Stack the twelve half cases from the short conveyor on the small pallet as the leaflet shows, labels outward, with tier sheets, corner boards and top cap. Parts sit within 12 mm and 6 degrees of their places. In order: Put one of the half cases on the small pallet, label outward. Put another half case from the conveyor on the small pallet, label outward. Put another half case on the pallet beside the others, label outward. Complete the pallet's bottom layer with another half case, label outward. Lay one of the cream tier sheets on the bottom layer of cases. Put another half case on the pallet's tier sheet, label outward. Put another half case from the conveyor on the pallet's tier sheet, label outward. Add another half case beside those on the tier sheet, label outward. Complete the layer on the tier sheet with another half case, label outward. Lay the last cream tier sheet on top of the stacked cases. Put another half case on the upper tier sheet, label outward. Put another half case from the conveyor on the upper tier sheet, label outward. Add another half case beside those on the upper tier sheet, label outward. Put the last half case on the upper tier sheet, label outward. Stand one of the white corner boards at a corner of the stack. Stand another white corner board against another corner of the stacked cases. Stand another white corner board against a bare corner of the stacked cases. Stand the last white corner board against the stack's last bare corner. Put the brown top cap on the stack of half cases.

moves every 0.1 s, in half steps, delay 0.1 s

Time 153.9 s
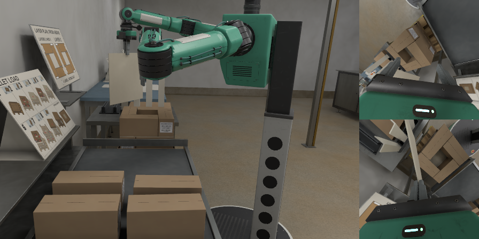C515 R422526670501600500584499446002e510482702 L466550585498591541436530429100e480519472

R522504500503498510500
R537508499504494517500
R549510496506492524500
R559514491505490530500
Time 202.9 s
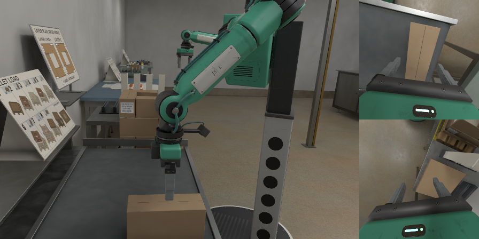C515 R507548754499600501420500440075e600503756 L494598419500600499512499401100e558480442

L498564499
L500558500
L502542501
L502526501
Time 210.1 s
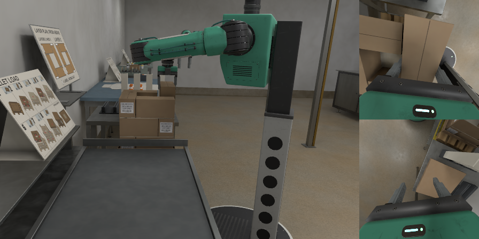C515 R507548754499600501420500440075e601503756 L481571663501600501599499511081e458516572

hold
L501502496
L498514493
L496532488499500502500
L493542486
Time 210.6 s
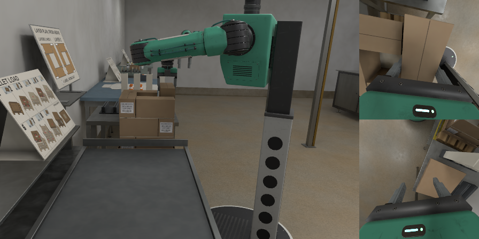C515 R507548754499600501420500440075e601503756 L480574663501600501599499510081e458517572

L493542486499498502500
L494536487e502518494
L497524492e501508498
L498510495e501504503
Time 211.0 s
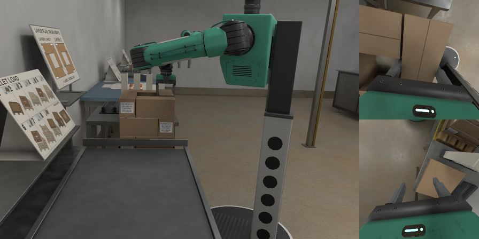C515 R507548754499600501420500440075e600503756 L479584660500600500599500511081e458522570

L501500496e501500503
hold
hold
hold
R501496492 L501502496502500501519
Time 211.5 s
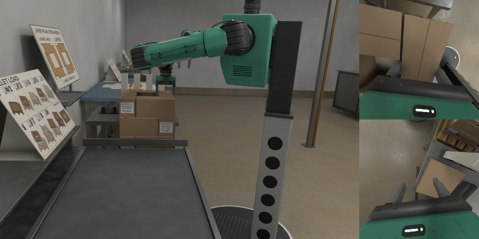C515 R507548754499600501420500440075e600503756 L479585660500600499599500511081e458522570

R501496487
R501498481 L501498496
R501498477 L501492498
R499498470 L501480498
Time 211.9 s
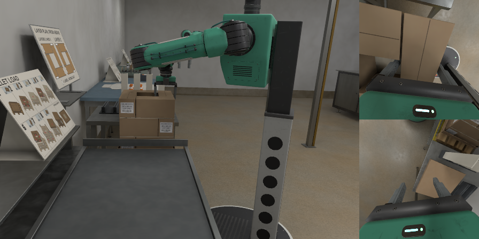C515 R507548752499600501420500440075e600503756 L479585660500600500599500511100e458522570

R499498463 L501464496
R500498457498498499500 L498436493500498500500
R500496451 L491416484500494500500
R499498442 L479422460500484500500
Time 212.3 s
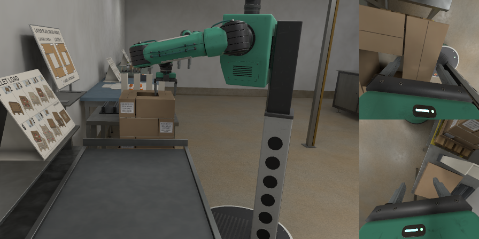C515 R506548744500600500420500440075e599503756 L478575660500600500599500512100e457516568

R498498435 L466444435500474500500
R496498434 L448472408500462500500
R496498434500498500500 L437488393500454500500e482492392
R498498439 L433500386498450499500e489496386
